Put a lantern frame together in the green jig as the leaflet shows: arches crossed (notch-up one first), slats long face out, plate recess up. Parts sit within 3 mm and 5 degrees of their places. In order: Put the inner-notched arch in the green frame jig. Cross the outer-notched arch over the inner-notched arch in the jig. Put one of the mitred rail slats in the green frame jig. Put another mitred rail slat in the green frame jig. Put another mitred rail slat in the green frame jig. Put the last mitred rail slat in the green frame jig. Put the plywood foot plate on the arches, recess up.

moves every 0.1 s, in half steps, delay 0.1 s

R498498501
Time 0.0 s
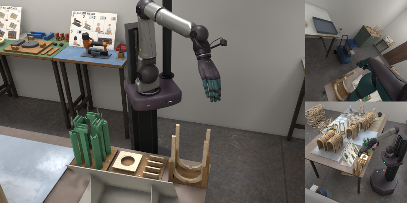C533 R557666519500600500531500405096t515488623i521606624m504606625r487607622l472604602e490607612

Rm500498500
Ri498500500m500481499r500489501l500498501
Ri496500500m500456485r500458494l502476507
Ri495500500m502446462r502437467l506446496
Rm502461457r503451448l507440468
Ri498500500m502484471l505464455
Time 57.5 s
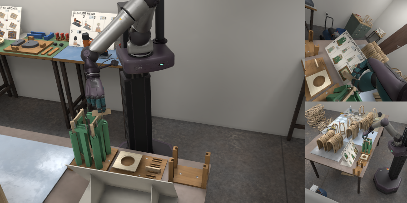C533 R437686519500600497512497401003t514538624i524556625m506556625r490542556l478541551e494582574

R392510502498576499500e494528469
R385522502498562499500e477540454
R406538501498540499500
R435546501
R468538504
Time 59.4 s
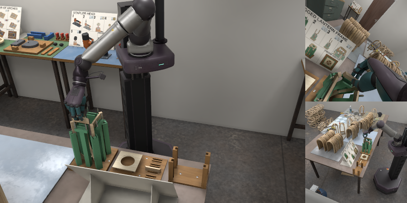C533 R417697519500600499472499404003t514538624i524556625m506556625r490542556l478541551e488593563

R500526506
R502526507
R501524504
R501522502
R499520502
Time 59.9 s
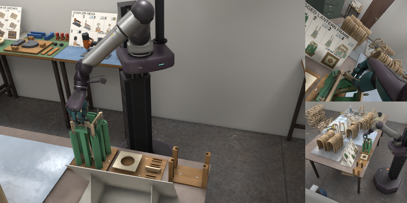C533 R417703519500600500471500404003t514538624i524556625m506556625r490542556l478541551e487596561

hold
hold
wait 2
Rt500507498i499496499m500497499
R499498502t500499500i500499500m500499500
Rt500498500i500502500m500502500
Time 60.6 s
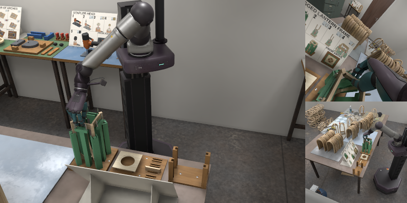C533 R417704519500600500471500404004t514537624i524556626m506556626r490542556l478541551e487597560

R499494502t500496500i500504500m500504500
R501476502t500495500i500507500m500507500r500499502l500499502
R503456503r501497503l500499504e515476521
R523432500t501497500r500499506l500499503e533458538
R548420499r500499504l501498503e552446553
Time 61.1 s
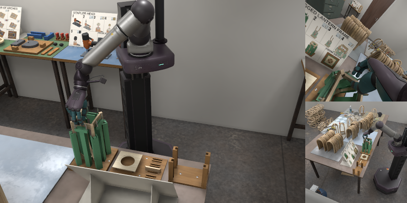C533 R417699519500600500471500404018t514531624i524563625m506564626r490540560l478540555e489593563

R591432492r500500503l501498503
R630458488r500500502l501499503
R658486485r500500502
R668508484r500500502l500500502e599476564
R666530483502498501500r500500502e595496549
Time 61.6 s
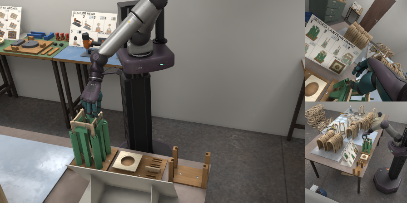C533 R442691517500600499471499404018t515530624i524563626m506564626r490540564l479539558e506583577

R659552481r500500502e593520532
R646576480e593546509
R636596479e597572493
R624610478e600596484
R616622478e602610484
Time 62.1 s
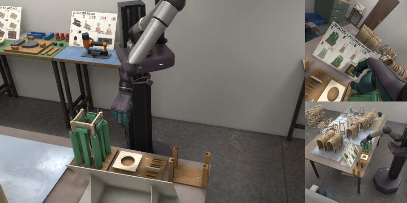C533 R472706512500600500472500404018t515530624i524564626m506564626r490540566l478538559e525593580

R609630480e597626485
R598636481e590636489
R583646485e581650491
R563654488e567658491
R541658495e550668491
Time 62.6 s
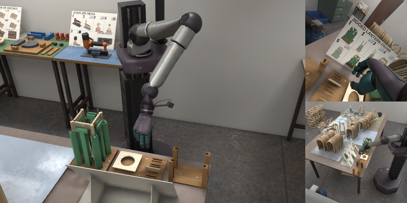C533 R491734508500600501472500404018t515530624i524564626m506564626r490540566l478538559e542620577

R521652498e536666495
R508632500
R501606502
R499580502
R498560501
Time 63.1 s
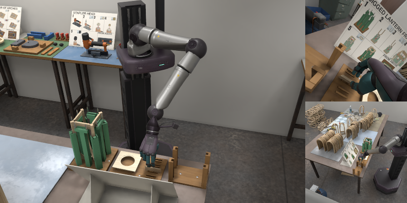C533 R494760508500600500472500404018t515530624i524564626m506564626r490540566l478538559e547647576

R498538501
hold
hold
hold
hold
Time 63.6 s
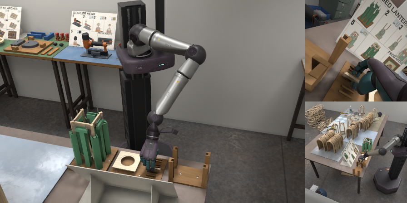C533 R494765508500600500472500404018t515530624i524564626m506564626r490540566l478538559e547652576

hold
hold
R496498499
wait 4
R498500501t500505500i499494500m500494500
hold
R498502499t500505500i500494500m500494500
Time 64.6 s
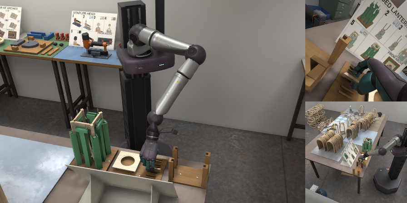C533 R494764508500600500472500404013t515533624i524560626m506561626r490540566l478538559e546652576

R498502499t500504500i500494500m500494500
Rt500504500i500494500m500494500
R498496501t500501499i500496499m500499499
R498482501t501507497i499497498m500498497r500500499l501501500
R498462501t501513496i499496498m500496497r500500497l501501498
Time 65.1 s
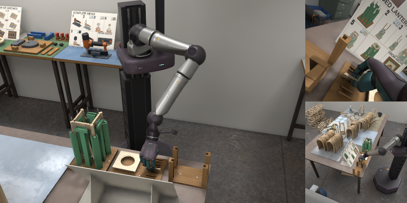C533 R494765508500600500472500404005t515534625i524554626m506555626r490540566l478538559e546651576

R498432501t502516494i498494497m500494497
R495404503t501514495r500500497l501500497e501410504
R490376508i498493497m499493497r500500497
R480358513t501513496r500500497l500500498
R467350522500500500500r500500497l500500498
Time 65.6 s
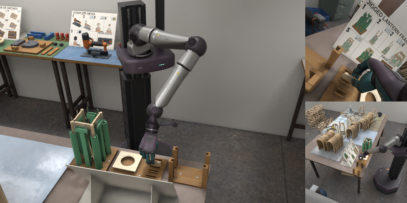C533 R493748508500600500472500404003t515537624i523555625m506556625r490540562l479539556e546633577

R451352528e468354520
R438356537498500499500r500501497l500501498e460368524
R428364545e453374527
R422368549e442372530
R418370550500500500500r500501498l500501498
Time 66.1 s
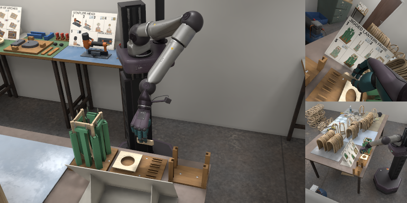C533 R483719514500600499472499404003t515537624i523555625m506555625r490541558l479540553e538605581

R415372552499500502500
R413374553e415376552
R402386556r499502499e412392549
R389402559498500499500
R374430561
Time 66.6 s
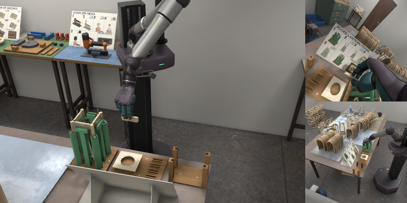C533 R465694524499600498472498404003t515537624i523555625m506555625r490542556l478541551e521582590

R362454564
R356476564
R354492564e416510436
R361508560499500502500e413526422
R373524555e411538416
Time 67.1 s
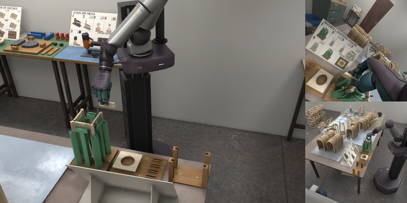C533 R438686536499600497472497404003t515537624i523555625m506555625r490543556l478541551e504579582

R408538539e423542425
R441546525e443544437
R474536514498500499500e468532458
hold
hold
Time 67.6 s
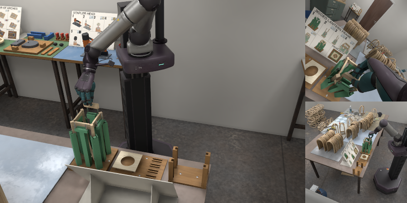C533 R423693542499600497472497404003t515537624i523555625m506555625r490543556l478541551e494586570

R499502504
hold
hold
R499508502
R501516504502498499500
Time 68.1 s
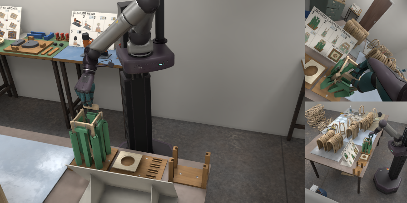C533 R422694542499600496472496404003t515537624i523555625m506555625r490543556l478541551e493586570

R499526504
R499530502
R498530499501500498500
R499528498
R498526499
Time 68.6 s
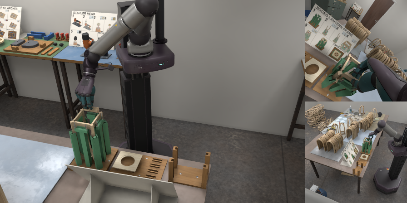C533 R423699542500600498473498404003t515537624i523555625m506555625r490543556l478541551e491590566

R498524499
R499522502
R499520502
hold
hold
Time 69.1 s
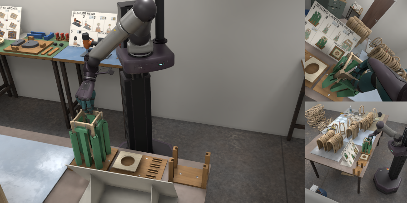C533 R422704542500600498473498404003t515537624i523555625m506555625r490543556l478541551e490594563

R499502502
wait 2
R499500502t500507498i500496499m500497499
R499498502t500501500i500501500m500500501
Rt500498500i500502500m500502500
R499494502t500496500i500504500m500504500
R499478502t500490500i501512500m500511499r500499502l500499502
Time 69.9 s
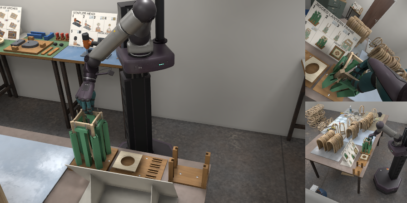C533 R422704542500600498473498404007t515535624i524557625m506557626r490543556l478541551e490594563

R504456501t500487500i500513500m500514500r501497503l501497503e519468528
R521432499t500491500m500510500r500498506l501499505e539446554
R545418494r500499504l500499503e562432577
R587432484502500501500l500500502
R625456476r500500502l500500502
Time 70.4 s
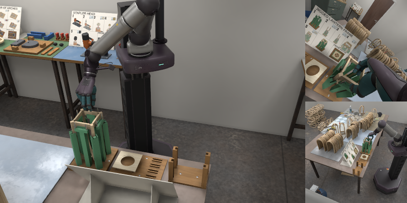C533 R426694541500600497473498404033t515523624i524571625m506571625r490540561l478539556e498584574

R652486469
R660508469502500501500r500500502l501500502e603480586
R649542470r500500502e604520545
R631578476502502499500r500500502l500500502e608562498
R596618483r500500502e605614448
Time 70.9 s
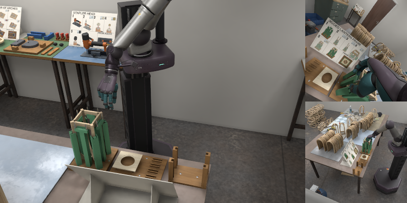C533 R456694535500600499473499404033t515523624i524571625m506571625r490540564l479539558e519582587

R561646490l500500501e595654416
R530662496500500500500e578682405
R510668501e558694410
R499670502e539694424
R496670505e523688440
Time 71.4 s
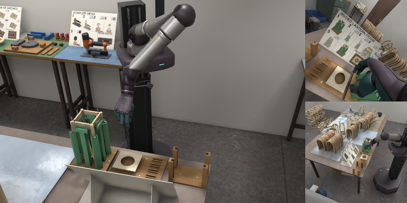C533 R467724533500600500472500404033t515523624i524571625m506571625r490540566l478539560e534616571

R496666505e513678458
R496654505e509662475
R497628503
R497596503500500500500
R497558503
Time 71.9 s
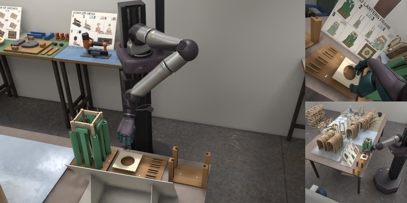C533 R466754533500600500472500404033t515523624i524571625m506571625r490540566l478539560e535646565

hold
hold
hold
R500500500
hold
R500506500
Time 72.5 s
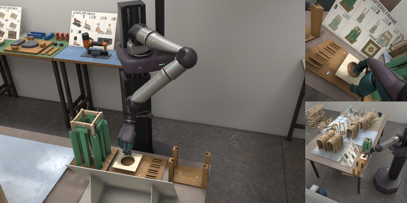C533 R466760533500600500472500404033t515523624i524571625m506571625r490540566l478539560e535650565

R500520500
R500532500
R500538500e501538504
R499532502
hold
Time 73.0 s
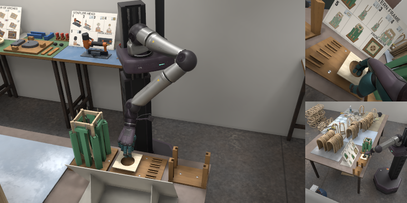C533 R467765533500600500472500404033t515523624i524571625m506571625r490540566l478539560e535655565

hold
hold
hold
Rt500505500i500495500m500495500
hold
Rt500505500i500495500m500495500
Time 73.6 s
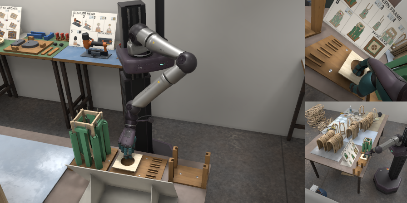C533 R467766533500600500472500404026t515526624i524567626m506567625r490540566l478539560e535656565

Rt500504500i500494500m500495500
Rt500504500i500495500m500495500
Rt500501500i500499500m500499500
Rt501506499i499498499m500498499r500500499l501500499
Rt501512497i499496498m500496498r500500497l501500497
R499496502t501514496i499494498m500495497
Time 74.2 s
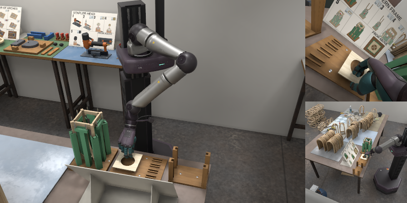C533 R467766533500600500472500404020t515528625i523564625m506564626r490540565l479539558e535656565

R498482499r500500497l501500497
R498458499t501513496i499492498m500493497r500500497l501500497
R498422499
R498390501m500493498r500500497l500500498e507398504
R499360502e503368511
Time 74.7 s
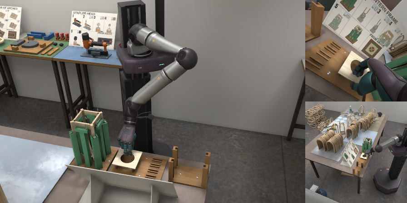C533 R467756533500600500472500404019t515529624i523563625m506564625r490540560l479539554e536646565

R499342502r500501497l500501498e500346523
R499330502e491326535
R499328504e480316551
R499328504498500499500r499501499l500501499e468308570
R495328505e453304589
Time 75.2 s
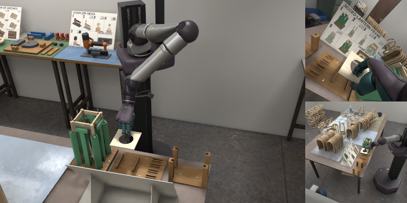C533 R467723533500600500472499404019t515529624i523563625m507564625r490541557l479540552e534612573

R481332507e431308601
R459340512r500501499l500501499e410322604
R418370519e396366569
R381406526498500499500
R350446532498500501500
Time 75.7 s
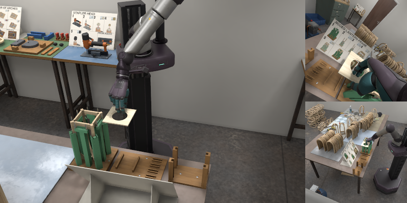C533 R457694535500600499472499404019t515529624i523563625m507564625r490542556l478542551e517580588

R339478535
R339504535
R352522534e394548401
R389538526
R429546518
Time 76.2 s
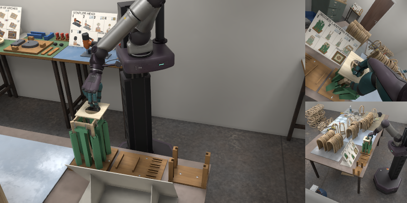C533 R427694541499600498472498404019t515529624i523563625m507564625r490542556l478542551e497585572

R466538509
hold
hold
hold
hold
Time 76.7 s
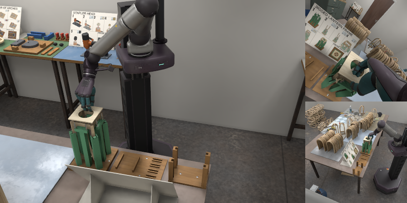C533 R422699542499600498472498404019t515529624i524563625m507564625r490542556l478542551e492589567

hold
hold
hold
R501498502
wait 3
R499502502498502499500
R499504504
R499510504
R499512504500502500500
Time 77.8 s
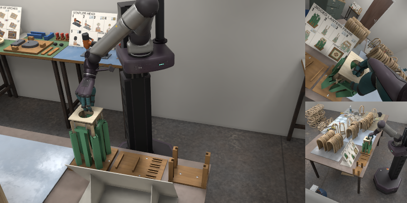C533 R423700542499600497472497404019t515529624i523563625m507564625r490542556l478542551e492590566

R499514502
R499514502
R499514502
R499512502
R499508502
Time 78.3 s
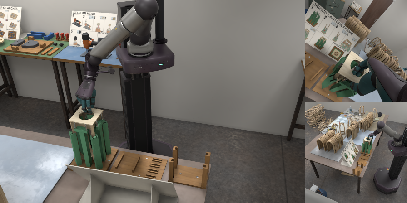C533 R423703542499600497471497404019t515529624i523563625m507564625r490542556l478542551e491592564

hold
hold
hold
Rt502510498i500495499m499495498r500501500
R499498502t501503499i500498499m500498499r500501500
R499496502t500499500i500501500m500501500r500499500
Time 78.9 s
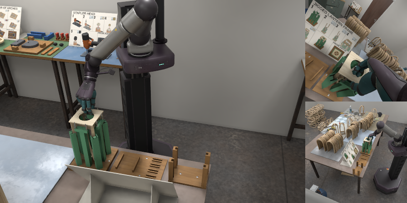C533 R423703542499600497471497404020t515529624i524564626m506564625r490543556l478542551e491593564

R499492502t500497500i499503500m500503500r500499500
R499476502t500496500i500505500m500505500
R501456502t500487500i500513500m500513500r500499504l500498504e512468530
R508428500t500490500i500511500m500511500l500499503e527446555
R522406496t500494500r500499507l501498506e542430580
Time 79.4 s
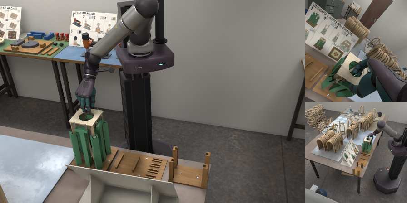C533 R423697542499600497471497404043t515517624i524576626m506576625r490541559l478540554e493588568

R547396488e560420606
R569400483r500500504l500500503e569424618
R574420481r500500502l500500502
R564442484r500500502
R541468488
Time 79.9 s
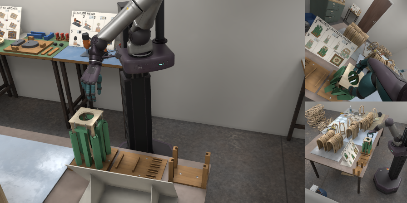C533 R435679539499600497471497404046t515516624i523578626m506578625r490540565l478539559e505574589

R520484495l500500501
hold
hold
hold
hold
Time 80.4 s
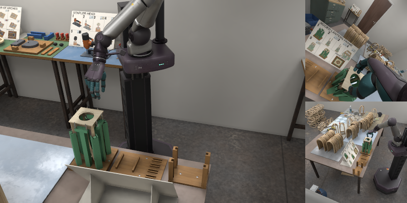C533 R437677538499600497471497404046t515516624i523578626m506578625r490540566l478539560e506573593

hold
hold
hold
hold
hold
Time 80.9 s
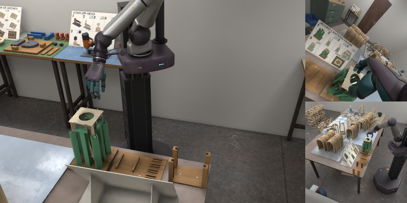C533 R437677538499600497471497404046t515516624i523578626m506578625r490540566l478539560e506573592

done
